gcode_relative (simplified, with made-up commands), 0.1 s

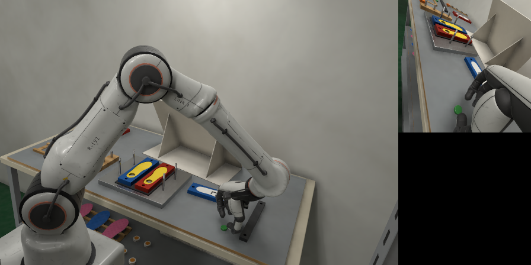R 443 -311 36, 0 2 -100, 70 71 1, 20, tips 24 38 155, 24 96 156, 9 62 105, -14 57 94, -30 56 85. Base. Camera -344 -496 683, 85 34 -39, 42 -90 11

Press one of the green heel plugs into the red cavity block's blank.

G4 P0
